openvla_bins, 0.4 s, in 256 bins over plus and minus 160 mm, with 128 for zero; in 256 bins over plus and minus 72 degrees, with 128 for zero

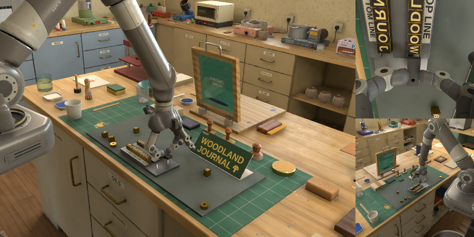R -43 121 1247, 2 90 44, 75 -30 58, 13, tips 0 -21 158, 30 97 175, 0 15 160, -30 102 174. Base. Camera 693, 2 -91 -42

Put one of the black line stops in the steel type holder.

127 129 129 129 127 130 0 128 128 128 128 128 128 128 128 128 128 128 128 128 128 128
